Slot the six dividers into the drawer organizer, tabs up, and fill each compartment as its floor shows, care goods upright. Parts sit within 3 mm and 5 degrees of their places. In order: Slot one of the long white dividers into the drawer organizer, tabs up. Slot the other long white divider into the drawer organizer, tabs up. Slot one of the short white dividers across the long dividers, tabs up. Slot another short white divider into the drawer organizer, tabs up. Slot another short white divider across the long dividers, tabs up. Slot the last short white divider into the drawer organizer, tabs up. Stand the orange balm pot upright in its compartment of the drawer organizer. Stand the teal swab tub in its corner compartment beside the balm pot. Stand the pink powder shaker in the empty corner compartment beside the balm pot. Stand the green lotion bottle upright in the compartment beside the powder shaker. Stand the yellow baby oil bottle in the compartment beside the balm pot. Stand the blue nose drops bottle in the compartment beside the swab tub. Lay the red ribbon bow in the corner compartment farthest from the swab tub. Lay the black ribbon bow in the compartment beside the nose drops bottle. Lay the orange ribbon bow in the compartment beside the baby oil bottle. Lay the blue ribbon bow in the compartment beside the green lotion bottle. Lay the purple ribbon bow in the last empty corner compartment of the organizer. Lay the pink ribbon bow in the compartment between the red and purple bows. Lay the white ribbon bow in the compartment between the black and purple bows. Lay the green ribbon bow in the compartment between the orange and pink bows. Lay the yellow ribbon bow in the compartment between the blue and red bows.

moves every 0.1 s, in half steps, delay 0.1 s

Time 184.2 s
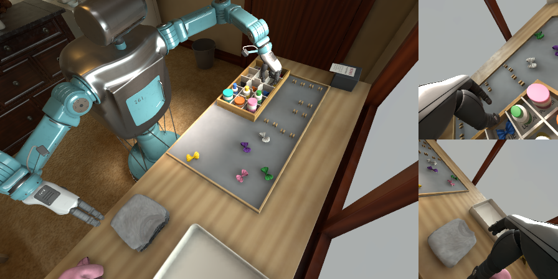C554 R402642289500600500590500456096t515488623i521606624m504606625e334645315 L558658436494600504419493559013t516473625i515433625m506457574e508611511

B515457499
B511468499
B506483500
hold
hold
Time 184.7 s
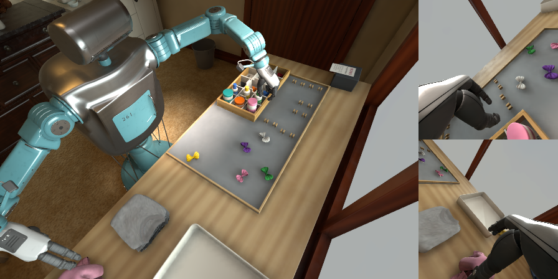C554 R396642270500600500590500456096t515488623i521606624m504606625e329645300 L552658417494600504420493559013t516473625i515433625m506457574e503611496

hold
hold
hold
hold
E502500
E516500
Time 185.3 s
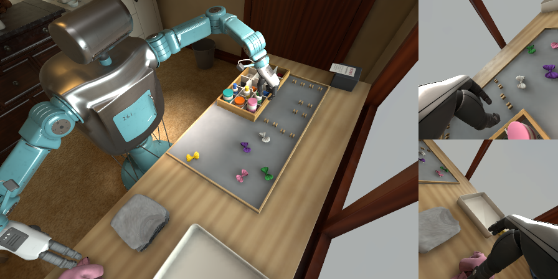C554 R396642271500600500590500456096t515488623i521606624m504606625e329645301 L553658419494600504420493559013t516473625i515433625m506457574e503611497

E538500
E553500
E548500
hold
hold
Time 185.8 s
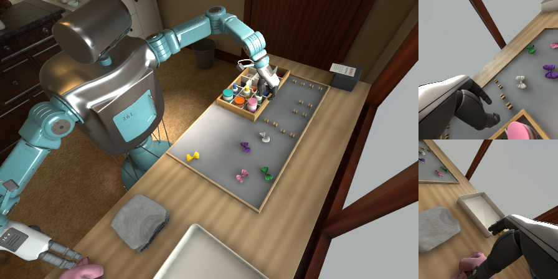C554 R396642271500600500590500456096t515488623i521606624m504606625e329645301 L553658418494600504420493559013t516473625i515433625m506457574e503611496

hold
hold
hold
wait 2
L495490489500494500500
L485484475499486498500
